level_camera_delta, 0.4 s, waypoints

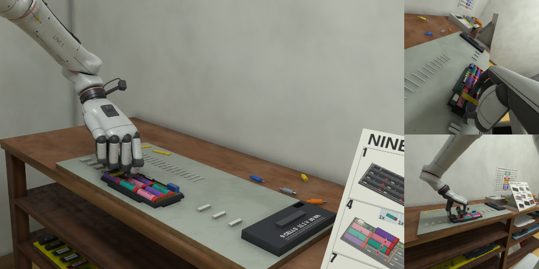R -186 404 1003, 0 100 -1, 71 -1 -71, 13, tips 24 44 154, 24 94 156, 9 62 104, -14 58 89, -31 56 80. Base. Camera 437, 1 28 96, 100 -5 0

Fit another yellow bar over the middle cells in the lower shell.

R501471502500498500499t500500500i500496501m500500502r500499505l500500503
